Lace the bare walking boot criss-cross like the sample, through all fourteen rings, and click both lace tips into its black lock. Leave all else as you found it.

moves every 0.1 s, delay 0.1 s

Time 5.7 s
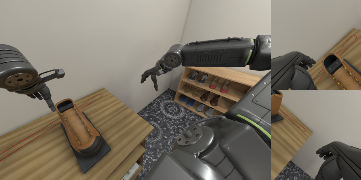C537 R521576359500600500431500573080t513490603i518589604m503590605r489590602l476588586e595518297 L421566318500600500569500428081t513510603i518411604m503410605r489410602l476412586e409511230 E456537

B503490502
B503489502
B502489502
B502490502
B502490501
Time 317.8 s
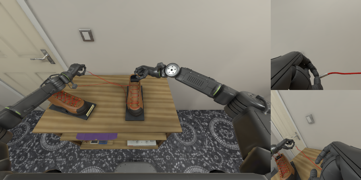C550 R502596354416545471467501595006t514526591i515553592m506537562r492534556l482533550e598577291 L417610384528568568477573436000t515468591i516457592m506463557r492465550l482466546e387582268 E500550

Lt500497498i501503498
Lr500500501l500500501
Lm500501501
Lt500497499r500501501
L501499499l501501501
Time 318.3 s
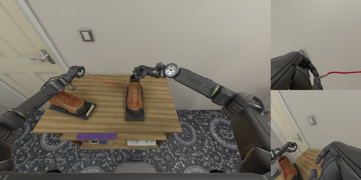C550 R500595354415542470467500594006t514526591i515553592m506537562r492534556l482533550e597578291 L415612385530567568479574436000t515468590i516457592m506463555r492465550l482466545e387584269 E500550

hold
L502499499
hold
hold
hold
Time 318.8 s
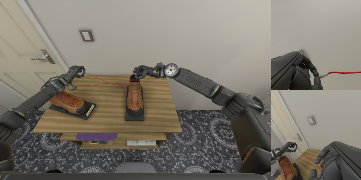C550 R500595354415542470467500594006t514526591i515553592m506537562r492534556l482533550e597578291 L416612385530567568479574436000t515468590i516457592m506463556r492465550l482466546e388584269 E500550

L514497498498501503500
L529494497495501506500
L546491495491502510500
L556490494489503512500
L562489493488504514500
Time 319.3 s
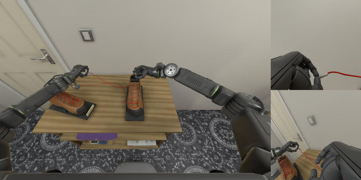C550 R500595354415542470467500594006t514526591i515553592m506537562r492534556l482533550e598578291 L424611384526572564474569432000t515468590i516457592m506463556r492465550l482466546e387580271 E500550

L563490492488504515500
L560489489490503516500t501496498i500504498l500500499
R499500499500499500500 L556488484493503516500t501495498m500499499r500499499l500499499e514467527
R495501499500496500500 L549485476500503515500e510480517
R489502499500492500500 L542482469506503514500i501504497r499499499l500499499
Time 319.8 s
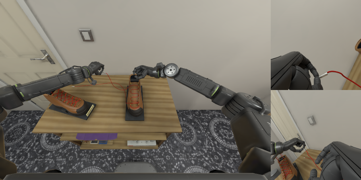C550 R500595354415542470467500594006t514526591i515553592m506537562r492534556l482533550e597578291 L450607380511585551457550425000t515468591i516457592m506463556r492465550l482466545e389562283 E500550

R483504500500488500500 L535480463512503513500m500500499r499500499
R478506501500484500500 L531478459516503512500l500500499
R476507501500482500500 L529478458518503512500
R475507501501482500500 L528478458519503512500
R475507499501483500500 L526480462517503511500e503505503
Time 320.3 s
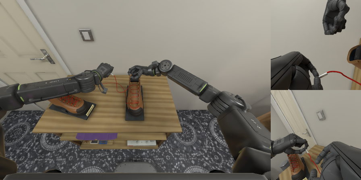C550 R493598355422542454449500586006t514526591i515553592m506537562r492534556l482533550e586582296 L466598364496576565444552436000t515468591i516456592m506463555r491465549l482465544e390561284 E500550

R476507497500485500500 L523483466515503510500e505504505
R479508493500489500500 L517488475511502508500e504503505
R483507492500493500500 L512492482508501505500e504502505
R489506492 L507495490t501496498i501504498e502501503
R494504493 Lt500497498i500503498m500500501l500500501
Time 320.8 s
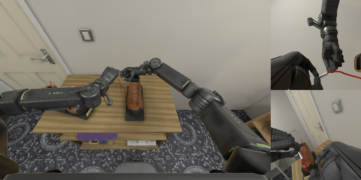C550 R483601353433542438432500573006t514526591i515553592m506537562r492534556l482533550e570583301 L474591351489559580434556450000t515468591i516456592m506463555r491465549l482465544e391563285 E500550

R497501495 Lr500500501
Lm500500502l501501501
Lr500500501l501501501
hold
hold
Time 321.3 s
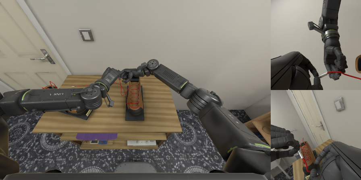C550 R481602351434542438431500573006t514526591i515553592m506537562r492534556l482533550e569584301 L475590350489558581434556451000t514468590i516456592m506463556r491465550l482466545e392564285 E500550

hold
hold
R500500496
R499501493
R499502490
R499502489
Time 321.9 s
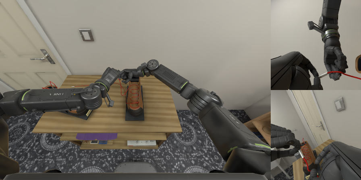C550 R481603351434542438431500573006t514526591i515553592m506537562r492534556l482533550e570584301 L475590350489558581434556451000t514468590i516456592m506463556r491465550l482466546e392564285 E500550

R499501491
R499501493
hold
hold
hold
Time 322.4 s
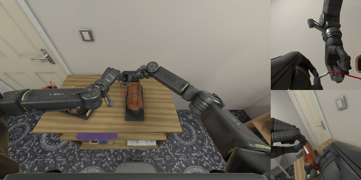C550 R480604348434542438431500573006t514526591i515553592m506537562r492534556l482533550e572586300 L475590350489558581434556451000t514468590i516456592m506463556r491465550l482466546e392564285 E500550

Rt500502500i500497500
Rt500504500i500495500
hold
Rt500503500i500495500
Rt500503500i501495500
Ri501495500
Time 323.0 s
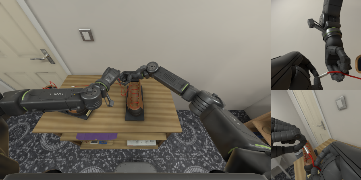C550 R480604348434542438431500573000t514531591i515547592m506537562r492534556l482533550e572586300 L475590350489558581434556451000t514468590i516456592m506463556r491465550l482466546e392564285 E500550

Rt500503500i501495499
Rt500504500i500495499
Rt500505499i500495498
Rt500503499i500497498
Rt501504497i501496497r500500499
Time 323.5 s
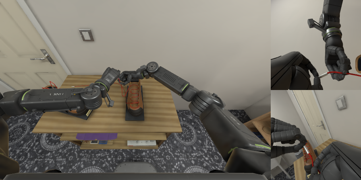C550 R480604348434542438431500573000t514532592i516544593m506537562r492534556l482533550e572586300 L475590350489558581434556451000t514468590i516456592m506463556r491465550l482466546e392564285 E500550

Rt501506496i502494496m500500497r500500497l500500498
hold
Rl501500498
Rm500500497r500500498l501500498
Rr500500498
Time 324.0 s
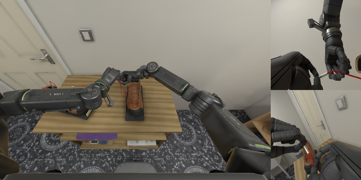C550 R480604348434542438431500573000t515533591i519543592m506537559r492534553l483533548e572586300 L475590350489558581434556451000t514468590i516456592m506463556r491465550l482466546e392564285 E500550

Rm500500497r500500498l500500498
Rt500504498m500500497r500500498
Rr500500498l500501498
Rr500501498
hold
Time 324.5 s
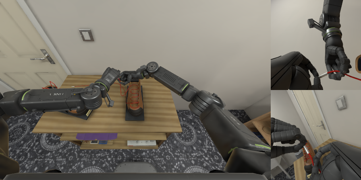C550 R480604348434542438431500573000t514534590i519542592m506537555r492534550l482533545e572586300 L475590350489558581434556451000t514468590i516456592m506463556r491465550l482466546e392564285 E500550

Rl500501499
Rr499501499
hold
hold
Lr500500501
